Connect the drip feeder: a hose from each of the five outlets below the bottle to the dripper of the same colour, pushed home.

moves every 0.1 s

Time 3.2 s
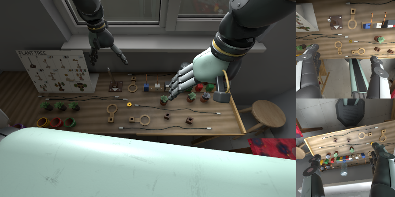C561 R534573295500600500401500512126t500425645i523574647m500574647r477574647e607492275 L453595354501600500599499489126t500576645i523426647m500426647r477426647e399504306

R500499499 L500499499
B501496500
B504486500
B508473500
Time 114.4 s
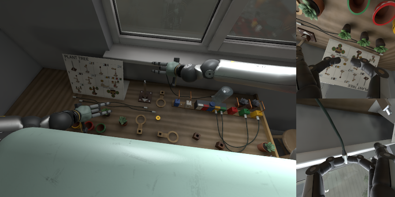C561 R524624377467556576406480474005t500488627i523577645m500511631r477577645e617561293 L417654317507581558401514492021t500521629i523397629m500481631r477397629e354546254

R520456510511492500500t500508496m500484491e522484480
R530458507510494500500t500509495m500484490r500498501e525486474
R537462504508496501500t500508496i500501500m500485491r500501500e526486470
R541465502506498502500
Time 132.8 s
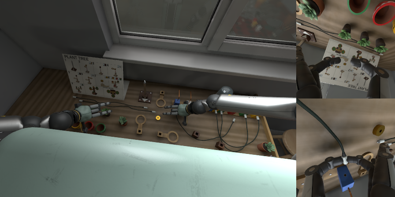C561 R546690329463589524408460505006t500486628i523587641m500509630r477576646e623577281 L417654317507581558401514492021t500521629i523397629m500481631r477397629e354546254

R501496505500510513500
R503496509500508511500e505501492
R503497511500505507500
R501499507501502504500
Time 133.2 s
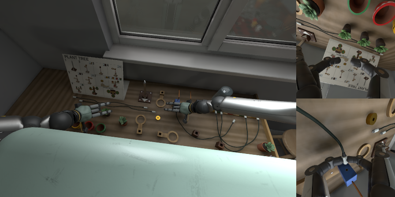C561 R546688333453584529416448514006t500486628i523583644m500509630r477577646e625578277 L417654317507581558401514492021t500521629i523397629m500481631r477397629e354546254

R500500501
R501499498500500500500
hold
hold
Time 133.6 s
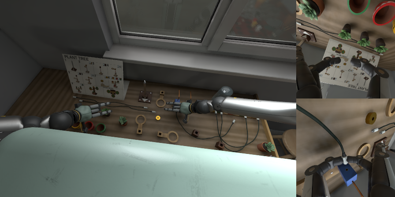C561 R546689333453583529416448514006t500486628i523583644m500509630r477577646e626578277 L417654317507581558401514492021t500521629i523397629m500481631r477397629e354546254

hold
R500500500
hold
hold
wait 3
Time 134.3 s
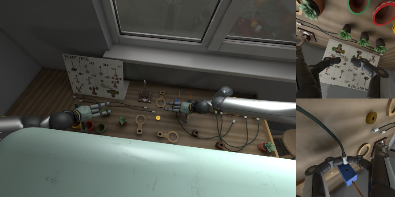C561 R546689333453583529416448514006t500486628i523583644m500509630r477577646e625578277 L417654317507581558401514492021t500521629i523397629m500481631r477397629e354546254

hold
R500498501500502500500
R501497504500504500500
R501497505500504500500
R501497506500504500500
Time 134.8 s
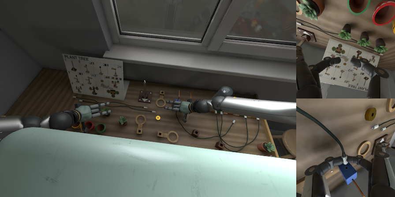C561 R547688335454583531417448518006t500486628i523583644m500509630r477577646e625578277 L417654317507581558401514492021t500521629i523397629m500481631r477397629e354546254

R501498506
R502499506
R502499505
R502498504
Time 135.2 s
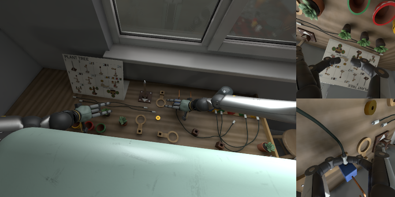C561 R547688337455583531417448519006t500486628i523583644m500509630r477577646e625578277 L417654317507581558401514492021t500521629i523397629m500481631r477397629e354546254

R502498503
R501498503
Rt500509495i500506496m500484489
R501499502t500511493m500481486r500501499
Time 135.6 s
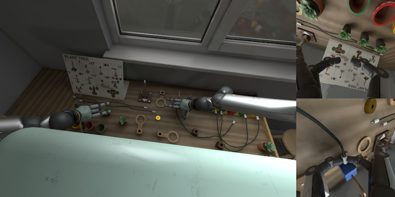C561 R547687338455584531417448519006t500485628i523583644m500509630r477577646e625578278 L417654317507581558401514492021t500521629i523397629m500481631r477397629e354546254

Rt500513492m500479484
Rt500515491m500476481
Rt500517489m500473477
R502499503
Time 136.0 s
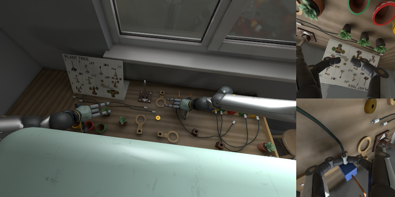C561 R547687338455584531417448519006t500486628i523584643m500509630r477578645e625578278 L417654317507581558401514492021t500521629i523397629m500481631r477397629e354546254

R502498504t500519488m500471476
R502498506
R502498507
R502498508
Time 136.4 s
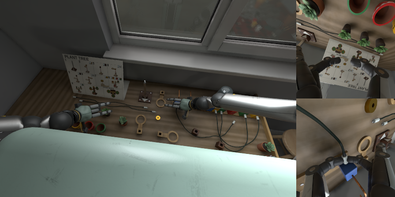C561 R548688339455584531417448519005t500487628i523584643m500510631r477578645e624578279 L417654317507581558401514492021t500521629i523397629m500481631r477397629e354546255

R502498508
R503497509
R503497510
hold
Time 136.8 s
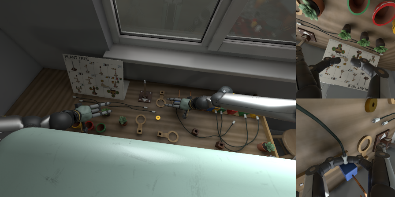C561 R548688340455584530417448519005t500487628i523584643m500510631r477578645e624578279 L417654317507581558401514492021t500521629i523397629m500481631r477397629e354546255

hold
R502497511
hold
R501497508
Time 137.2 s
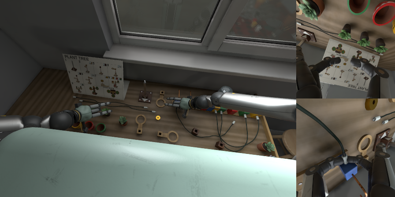C561 R548688341455584530417448519005t500487628i523584643m500510631r477578645e624578280 L417654317507581558401514492021t500521629i523397629m500481631r477397629e354546255

hold
hold
R501498505
R500499502
R500500499
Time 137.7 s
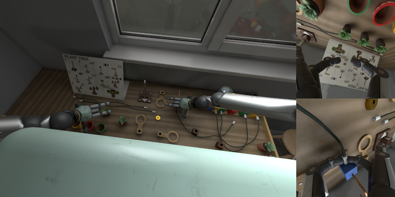C561 R548688340455584531417448519005t500487628i523584643m500510631r477578645e624578279 L417654317507581558401514492021t500521629i523397629m500481631r477397629e354546255

R499500497
hold
hold
hold
hold
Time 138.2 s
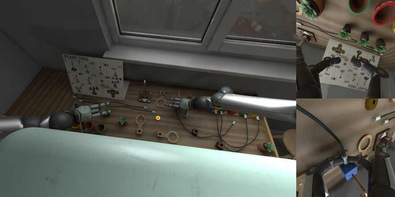C561 R547688340455583532417448519005t500487628i523584643m500510631r477578645e624579278 L417654317507581558401514492021t500521629i523397629m500481631r477397629e354546254

R499500497
R499501496
hold
hold
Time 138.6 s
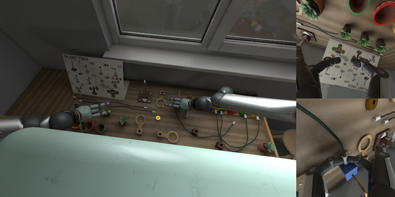C561 R547688340455583532417448519005t500487628i523584643m500510630r477578645e624579278 L417654317507581558401514492021t500521629i523397629m500481631r477397629e354546254

hold
R500499499
R500499499500500500500
hold
hold
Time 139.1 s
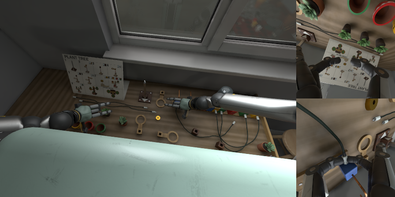C561 R547688340455583532417448519005t500487628i523584643m500510631r477578645e624579278 L417654317507581558401514492021t500521629i523397629m500481631r477397629e354546254

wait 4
Rt500517489m500472476
Rt500508495i500502499m500484490
Rt500499500i500501500m500499500
Rm500500501
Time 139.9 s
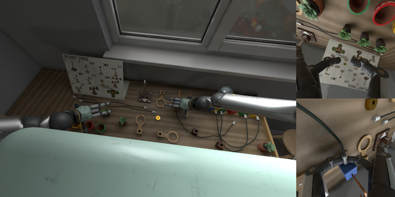C561 R547688340455583532417448519007t500485628i523584643m500510631r477578645e624579278 L417654317507581558401514492021t500521629i523397629m500481631r477397629e354546254

Rm500501500
Rt500500499
Rt500499500i500502499m500502499r500503499
Rt500495500i500505497m500506499r500507497
Rt500492501i500510493m500509499r500513493
Rt500491502i500511492r500514492
